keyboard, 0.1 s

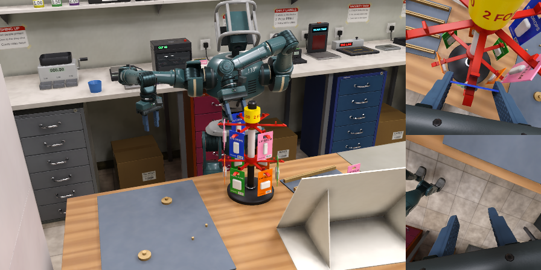R -241 659 1523, 1 100 1, -65 1 -76, 46. L 125 604 1465, 22 84 -49, -91 0 -42, 62. Base. Camera 907, -1 42 91, 100 3 0

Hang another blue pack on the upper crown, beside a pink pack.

L> d1 w1 x1
